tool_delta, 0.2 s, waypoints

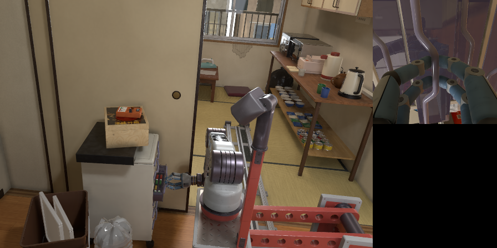R -44 1094 1555, -99 13 0, 13 99 0, 2, tips 18 -9 145, 18 9 146, -18 9 146, -18 -9 145. Base. Camera 1469, 3 41 91, 100 -7 0

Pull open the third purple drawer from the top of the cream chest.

R499509445500500501498t500523487i500465477m500466477r500534478 B500500500
